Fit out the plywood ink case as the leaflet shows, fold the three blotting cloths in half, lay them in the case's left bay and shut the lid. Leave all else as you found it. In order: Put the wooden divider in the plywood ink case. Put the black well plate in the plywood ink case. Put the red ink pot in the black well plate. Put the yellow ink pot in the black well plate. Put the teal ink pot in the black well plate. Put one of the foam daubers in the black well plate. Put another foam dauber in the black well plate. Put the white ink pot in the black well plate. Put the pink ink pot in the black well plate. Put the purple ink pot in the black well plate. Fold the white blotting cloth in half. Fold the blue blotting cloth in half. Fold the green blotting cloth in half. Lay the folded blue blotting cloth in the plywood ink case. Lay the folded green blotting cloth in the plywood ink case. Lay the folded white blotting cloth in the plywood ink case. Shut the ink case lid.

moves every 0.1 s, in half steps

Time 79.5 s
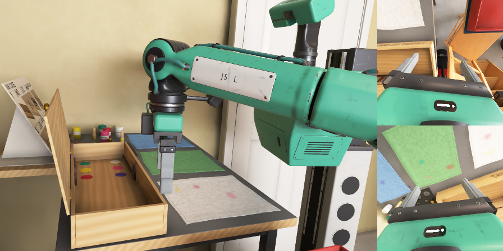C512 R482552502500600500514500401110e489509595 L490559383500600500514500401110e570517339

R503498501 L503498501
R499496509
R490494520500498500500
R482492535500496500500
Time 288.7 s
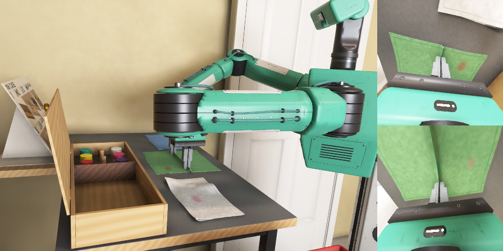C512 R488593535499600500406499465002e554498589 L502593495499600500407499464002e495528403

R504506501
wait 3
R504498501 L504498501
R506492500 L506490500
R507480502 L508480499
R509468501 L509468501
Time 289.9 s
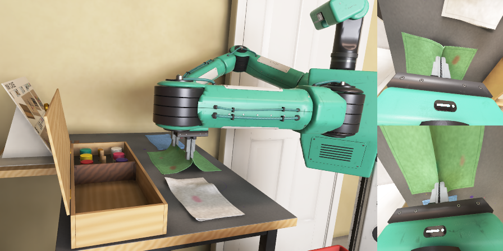C512 R490583535500600500406500465002e557493591 L504584495500600500407500464002e495524403

R511458503 L513460502
R513460502 L515462501
R516464503501500497500 L518462503
R516464505 L518462505499500498500
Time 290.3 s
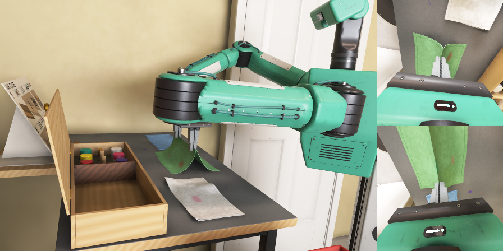C512 R493575535500600500407500465002e560488592 L507576495501600500407501464002e495521403

R518464505501500497500 L520464504
R520464504 L522466503499500498500
R521464506501500497500 L525464505e499478511
R521464506 L525466505501500497500e501480508
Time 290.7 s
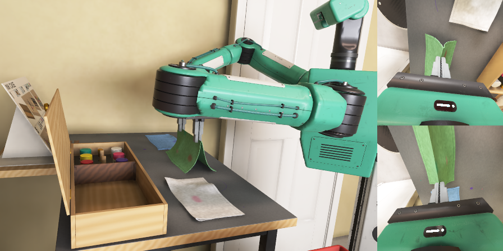C512 R496568536502600501407502465002e563483594 L511568496502600500407502464002e495517405

R518470505501500497500 L523470505
R516476503e508488499 L518476503499500498500
R511482503e506488498 L513482502499500498500
R509488503 L511488501
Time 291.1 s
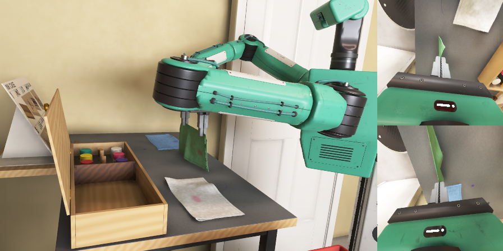C512 R499563537503600501407503464002e566480594 L514563497503600501407503464002e495514406

R507494502 L507492502
hold
L502498499
hold
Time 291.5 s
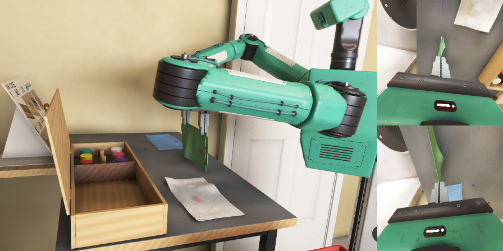C512 R500562537503600501407503464002e566480595 L515562497504600501407504464002e495514406

hold
hold
hold
hold
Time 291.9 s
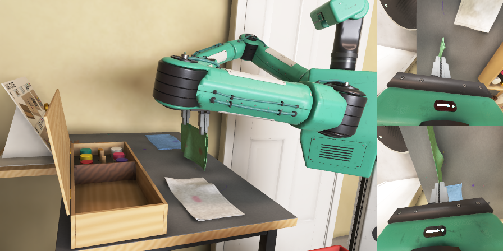C512 R500562537503600501407503465002e566480595 L515562497504600501407504464002e495514406

hold
hold
hold
hold
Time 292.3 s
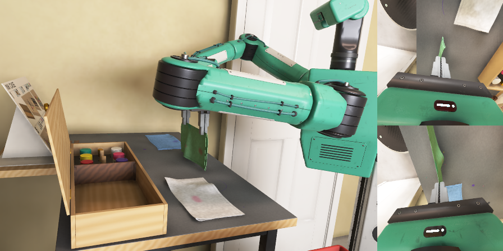C512 R500562537503600501407503465002e566480595 L515562497504600501407504464002e495514406

hold
hold
hold
hold
R498500501499500498500 L499500498
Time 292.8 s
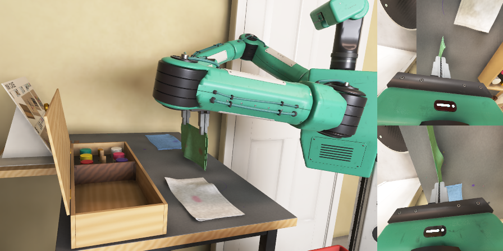C512 R500562537503600501407503465002e566480595 L515562497504600501407504464002e495514406

R493502498501500497500 L495504497499500498500
R488506495501500497500 L490508495501500496500
R486508494503500497500 L487510494
R484510495503500495500 L485510492503502497500
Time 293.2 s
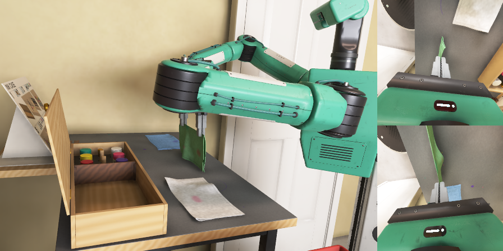C512 R497564536506600502407506465002e564481592 L512564496506600502407506464002e495515405

R484510495503500495500 L482512491503502495500
R481512494501500496500 L480512492503500495500
R479512492503500495500 L479512492501500496500
R479514492503500495500 L479514492501500496500
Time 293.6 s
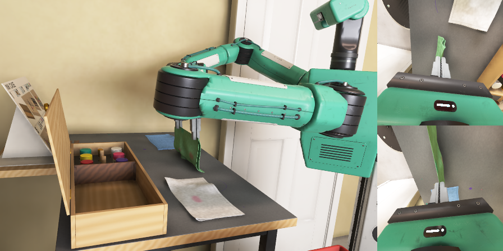C512 R493566535510599503407510465002e559485588 L508567495509600503407510465002e496518401

R479514492503500495500 L480514490502500493500
R481514494 L482514491
R482514495503500497500 L483514493501500496500
R484516495503500495500 L483516493501500496500
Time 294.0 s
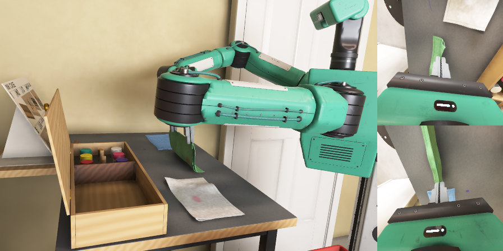C512 R488570533513599505407514465002e554489583 L503570493513599505407514465002e497521398

R484516495503500495500 L483516493503500495500
R483516493 L483516493503500495500
R484516495503500497500 L483516493501500496500
R484516495503500495500e479524467 L483516493501500496500
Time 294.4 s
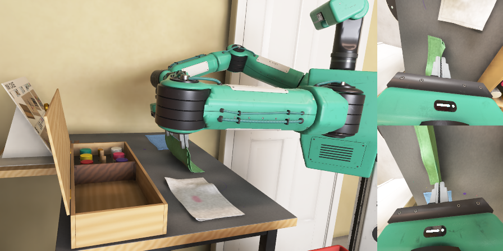C512 R484573531516598506408518465002e551494578 L499574491517598506408518465002e497524396

R484518495503500495500e481524466 L484518495501500496500
R484518495503498495500 L486518494501500496500
R484518497 L486518494501500496500
R484518497501500497500 L486518494503500495500
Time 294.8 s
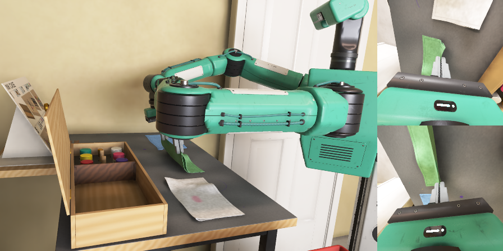C512 R480578530520598507409522465002e547499572 L495578490520598507409521465002e498527395

R486518496503500495500 L486518494503500495500
R486520496503500495500 L486518494501500496500
R486520494503500497500 L485520492501500496500
R486520496501500497500 L486520494501500497500e501508497
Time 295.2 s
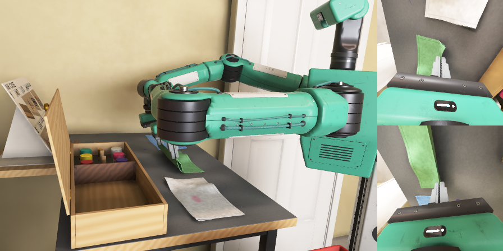C512 R476582528524597509410525465002e544505566 L491583488524597508409525466002e498530393

R486522496501500497500 L486522494501500497500e501508497
R484522497501500497500 L486520494501500497500e500506500
R486520496501500497500 L486520494e500510500
R489516497 L487514494499500498500
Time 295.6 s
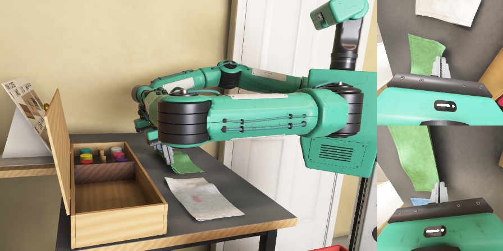C512 R472587527526596509410527465002e542512560 L488587487525596510410527466002e499531393

R493510498 L492512496499500498500
R496508499 L495508497
R498506501e494526489 L497506499
Re496522493
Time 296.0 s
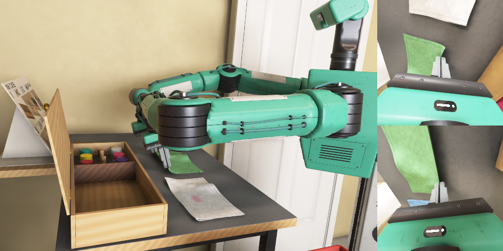C512 R471589526526596509410528465002e541515557 L486590486526596510410528466002e499532393

hold
R503498501
hold
hold
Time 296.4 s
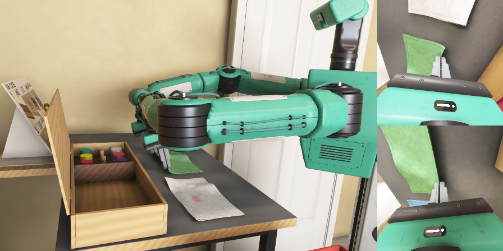C512 R470589526526596509410527466002e541516557 L486590486526596510410528466002e499532393

R504498501502500499514 L502498499500500500514
hold
hold
hold
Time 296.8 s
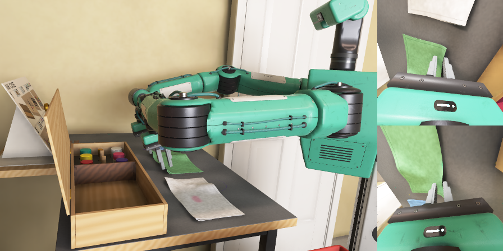C512 R470589526526596510410528466016e541516557 L486590486526596510410528466016e499532392

R503498501
hold
hold
R504498501
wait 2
R497494499497500505500 L497494499499500504500
R491490497497500509500 L491488497497498509500
